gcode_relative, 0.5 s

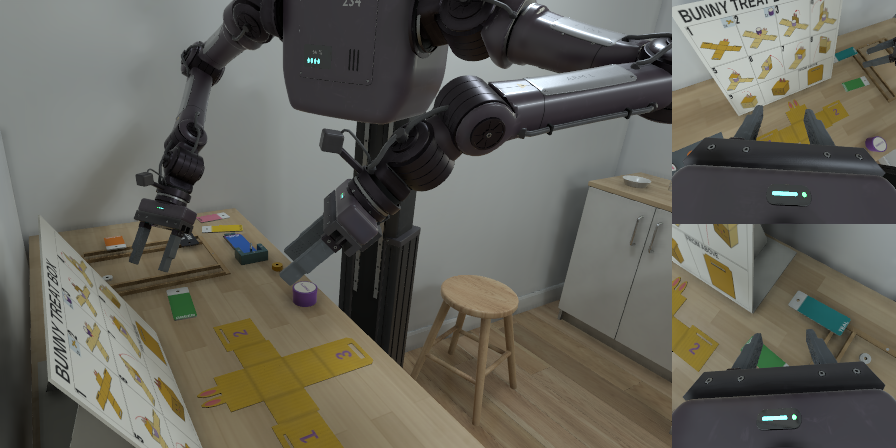R 369 -261 920, 58 13 -81, 21 -98 0, 63. L 451 167 1091, 41 -58 -71, -82 -58 0, 59. Base. Camera 902 523 1379, -78 -51 -38, -56 83 5

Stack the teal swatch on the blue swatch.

T1 G91 G1 X16.2 Y-9.5 Z-6.7 A0.0 B0.1 C9.2 S62.8
T2 G91 G1 X-0.1 Y0.4 Z0.0
